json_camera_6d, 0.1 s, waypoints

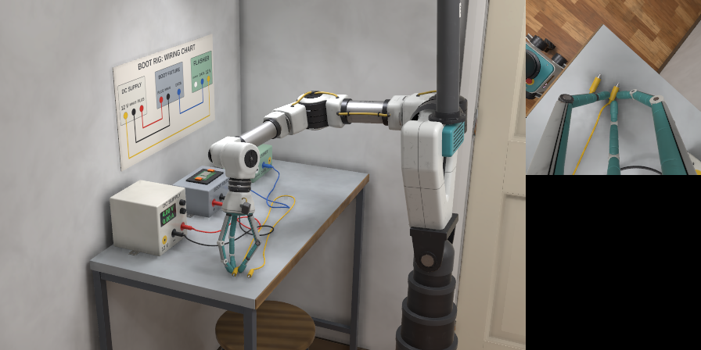R -73 243 1882, -6 99 9, -97 -8 25, 12, tips 0 -14 199, 11 7 200, -8 6 198. Base. Camera 914, -1 -93 -36
{"arm": {"position": [-0.073, 0.243, 1.882], "rotation": [-0.255, 0.074, -0.964, -0.965, -0.080, 0.250], "gripper": 0.012, "thumb": [0.000, -0.014, 0.199], "index": [0.011, 0.007, 0.200], "middle": [-0.008, 0.006, 0.198]}, "base": [0.000, 0.000, 0.000]}

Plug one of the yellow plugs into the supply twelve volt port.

{"arm": {"position": [-0.072, 0.249, 1.883], "rotation": [-0.255, 0.076, -0.964, -0.965, -0.080, 0.249], "gripper": 0.000, "thumb": [0.000, 0.003, 0.193], "index": [-0.009, -0.005, 0.191], "middle": [0.005, -0.003, 0.192]}, "base": [0.000, 0.000, 0.001]}
